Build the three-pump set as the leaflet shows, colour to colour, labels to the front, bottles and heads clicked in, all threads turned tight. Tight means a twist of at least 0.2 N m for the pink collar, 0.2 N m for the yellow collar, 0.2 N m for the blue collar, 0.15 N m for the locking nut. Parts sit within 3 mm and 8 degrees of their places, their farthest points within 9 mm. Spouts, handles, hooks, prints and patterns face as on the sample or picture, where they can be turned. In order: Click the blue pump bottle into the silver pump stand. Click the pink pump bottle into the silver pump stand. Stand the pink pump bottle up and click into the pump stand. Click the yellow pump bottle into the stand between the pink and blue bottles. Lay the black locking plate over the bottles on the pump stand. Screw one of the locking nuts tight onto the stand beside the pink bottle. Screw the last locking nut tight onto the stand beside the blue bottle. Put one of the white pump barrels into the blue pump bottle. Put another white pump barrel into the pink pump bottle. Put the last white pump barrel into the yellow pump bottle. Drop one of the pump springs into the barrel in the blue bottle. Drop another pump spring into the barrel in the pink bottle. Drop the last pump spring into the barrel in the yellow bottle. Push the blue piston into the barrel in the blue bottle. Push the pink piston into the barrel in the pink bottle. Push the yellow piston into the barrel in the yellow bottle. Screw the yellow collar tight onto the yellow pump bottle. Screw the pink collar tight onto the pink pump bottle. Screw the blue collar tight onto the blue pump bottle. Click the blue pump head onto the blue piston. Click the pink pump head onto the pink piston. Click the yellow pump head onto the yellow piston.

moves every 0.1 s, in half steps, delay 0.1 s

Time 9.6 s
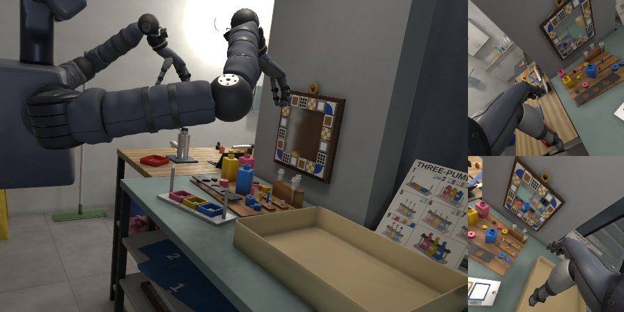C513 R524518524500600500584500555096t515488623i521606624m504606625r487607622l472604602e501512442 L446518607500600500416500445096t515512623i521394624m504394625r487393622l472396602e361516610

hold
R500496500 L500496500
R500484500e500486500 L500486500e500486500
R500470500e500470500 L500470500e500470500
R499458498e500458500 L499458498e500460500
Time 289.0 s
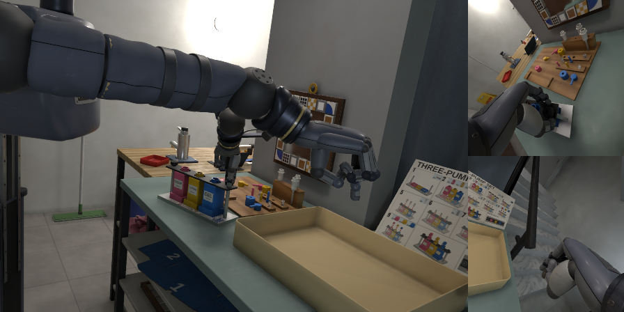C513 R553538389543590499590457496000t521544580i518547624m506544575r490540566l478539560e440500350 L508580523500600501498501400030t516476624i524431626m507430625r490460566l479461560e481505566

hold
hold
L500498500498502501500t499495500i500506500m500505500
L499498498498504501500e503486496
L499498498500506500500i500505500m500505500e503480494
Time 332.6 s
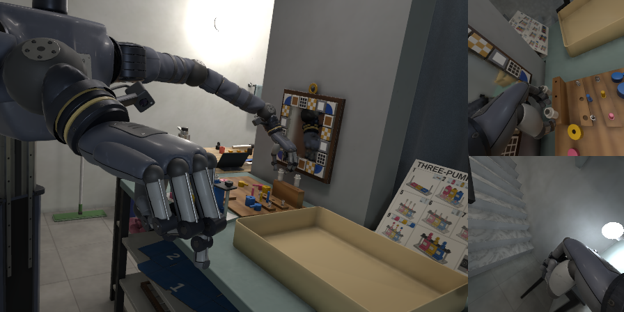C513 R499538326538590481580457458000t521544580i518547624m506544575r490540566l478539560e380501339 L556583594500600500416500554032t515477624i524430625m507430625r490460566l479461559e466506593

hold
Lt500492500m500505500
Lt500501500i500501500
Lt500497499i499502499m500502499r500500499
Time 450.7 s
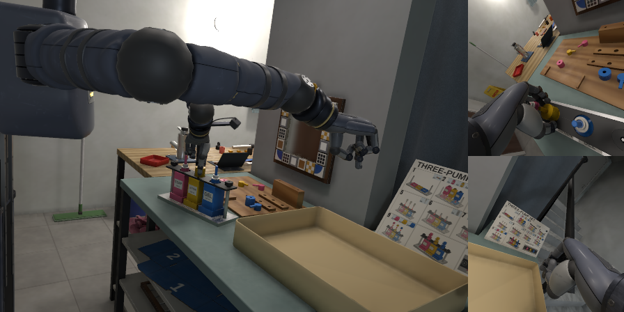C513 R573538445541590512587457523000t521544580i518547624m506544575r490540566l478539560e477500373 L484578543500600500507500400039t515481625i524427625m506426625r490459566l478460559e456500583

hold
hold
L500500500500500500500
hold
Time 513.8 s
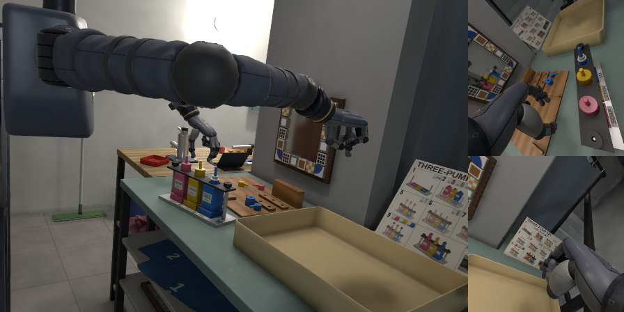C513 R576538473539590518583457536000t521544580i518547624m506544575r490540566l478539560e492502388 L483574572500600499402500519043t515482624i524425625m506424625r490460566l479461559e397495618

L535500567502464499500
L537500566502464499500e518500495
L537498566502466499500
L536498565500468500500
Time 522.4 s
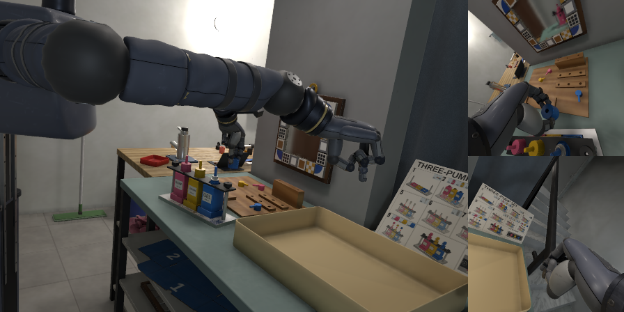C513 R565538417543590506590457510000t521544580i518547624m506544575r490540566l478539560e460502361 L509567542500600499464500407025t515473624i524432625m507433625r490459557l478459552e463499585

L450450452501474502500e516418449
L464474465499484503500e509442461
L478496480499494503500e506472477
L492506493e503484485
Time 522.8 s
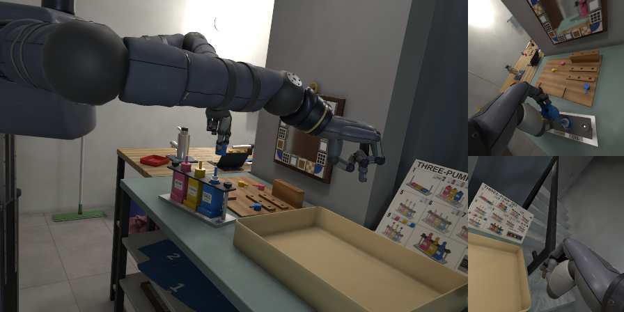C513 R565538417543590506590457510000t521544580i518547624m506544575r490540566l478539560e460502361 L498555531501600500484500401025t515473624i524432625m507433625r490458556l478458551e466483575

L499504498e500484491
L500502500
hold
hold
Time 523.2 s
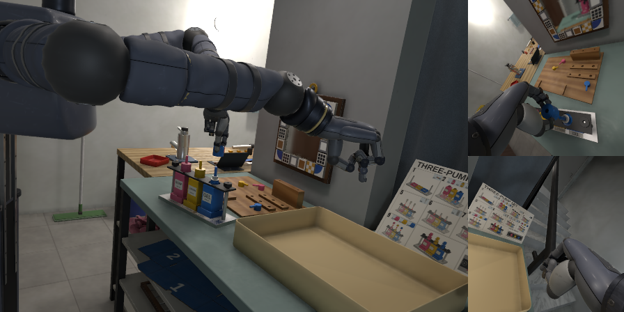C513 R566538417542590506590457510000t521544580i518547624m506544575r490540566l478539560e460502361 L496556529500600500486500401025t515473624i524432625m507433625r490458556l478458551e466481573

hold
L498516496e503492489
L498534492e509492475
L500550491e514512479
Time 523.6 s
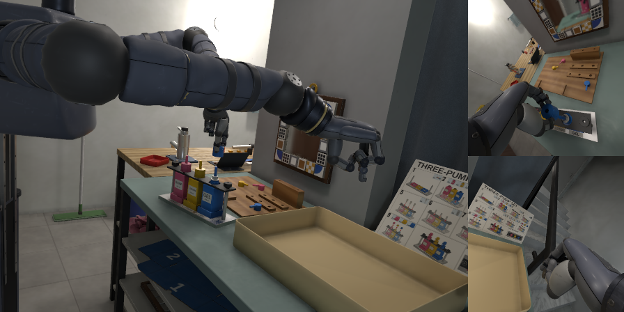C513 R565538417543590506590457510000t521544580i518547624m506544575r490540566l478539560e460502361 L496557529500600500486500401025t515473624i524432625m507433625r490458556l478458551e467480572

L500556496e514528488
L500550500e511528492
L499536503t502490498r500499500l500500499
L499524503
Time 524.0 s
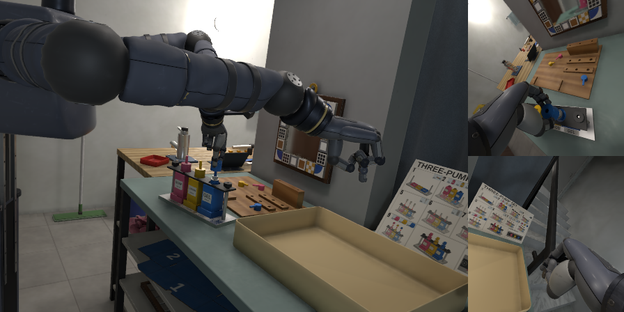C513 R565538417542590506590457510000t521544580i518547624m506544575r490540566l478539560e460502361 L496568527500600500485500401025t515473624i524432625m507433625r490458556l478458551e469484569

L500516500
L499508498
hold
hold
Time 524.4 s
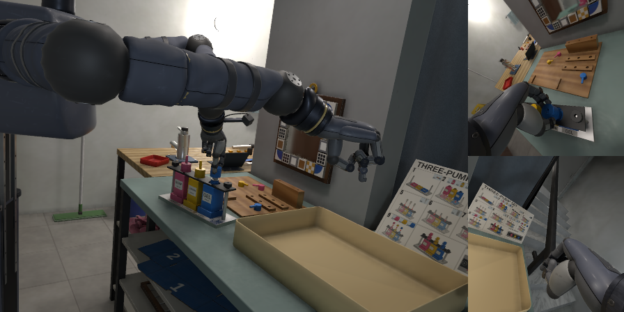C513 R565538417543590506590457510000t521544580i518547624m506544575r490540566l478539560e460502361 L496572528500600500486500401025t516473624i524432625m507433625r490457556l478458551e470486568

hold
L500508504
L501516506
L500518504
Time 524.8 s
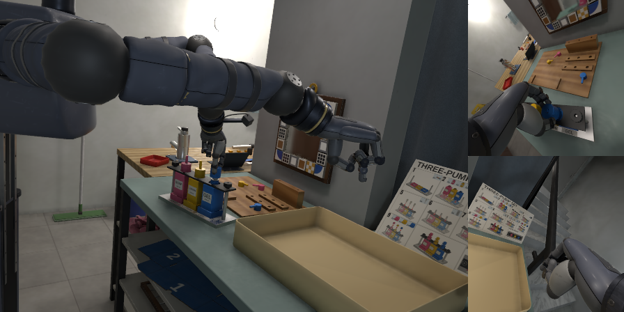C513 R565538417543590506590457510000t521544580i518547624m506544575r490540566l478539560e460502361 L496572528500600500485500401025t516473624i524432625m507433625r490457556l478458551e470487569

L501516502
L501514502
L500512500
L500508500t500490498
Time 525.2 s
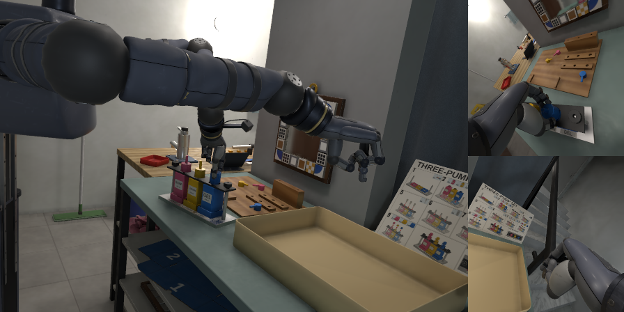C513 R565538417543590506590457510000t521544580i518547624m506544575r490540566l478539560e460502361 L496576529500600500485500401026t516473624i524432625m507433625r490457556l478458551e471489569

hold
hold
L501504502500540500500e493484508
L501504502500580500500e482488534
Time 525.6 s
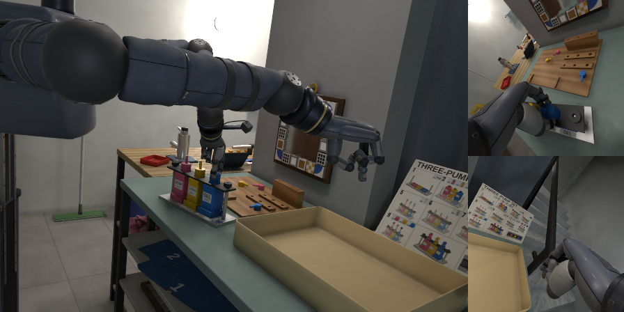C513 R565538417543590506590457510000t521544580i518547624m506544575r490540566l478539560e460502361 L496577529500600500485500401025t516474624i524432625m506434625r490457556l478458551e471490568

L500504500500598500500e472498558
L500504500500600500500
L500504500498600501500e452506577
L500504500498598501500e438528593
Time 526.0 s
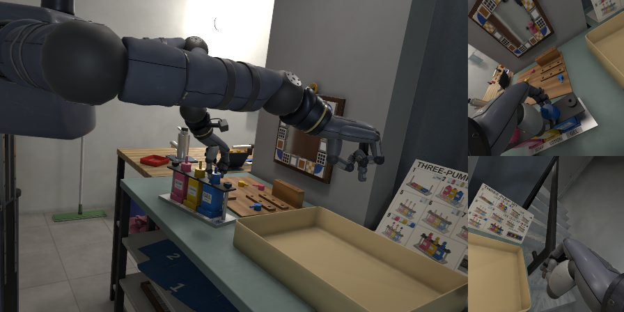C513 R565538417543590506590457510000t521544580i518547624m506544575r490540566l478539560e460502361 L496577529500600500428500430025t516474624i523432625m506434625r490457556l478458551e465487578

L500504500500598500500e428540596
L500504500499600498500e420536589
L500504500499600498500
L500504500500600500500t500489497m500504498
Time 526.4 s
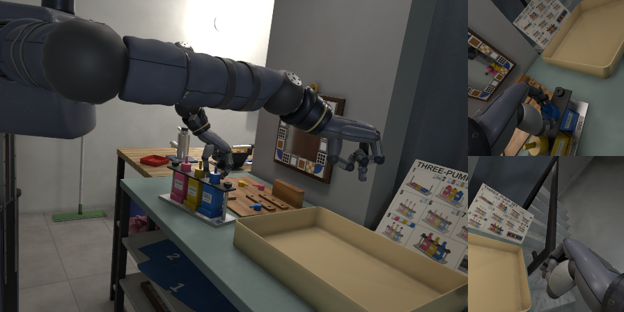C513 R565538417543590506590457510000t521544580i518547624m506544575r490540566l478539560e460502361 L497577529500600500400500495025t516474624i523433625m506434625r490457556l478458551e451493598

L499504498498598501500
L498504496498592501500
L500502500497560499500
hold
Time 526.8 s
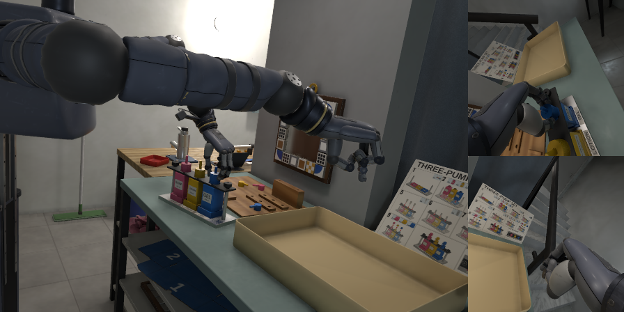C513 R565538417543590506590457510000t521544580i518547624m506544575r490540566l478539560e460502361 L496577529500600501422499562025t514473624i523433625m506433625r490457556l478458551e444485602

L500502500500504500500
L500502500500502500500
hold
hold
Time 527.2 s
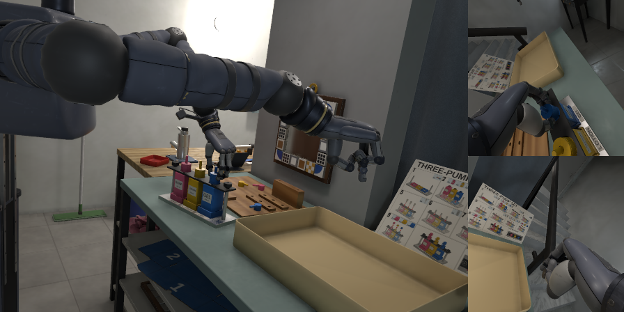C513 R565538417543590506590457510000t521544580i518547624m506544575r490540566l478539560e460502361 L497577529500600500428500570025t515473624i524432625m506433625r490457556l478458551e445481600

L499502498500498500500t500491498i499503499m500504499
L499502498500490500500t500497500i500501500m500501500
L496504497501460502500t500501500i500499500m500499500
L497504499501426502500t501502500i500498500m500498500
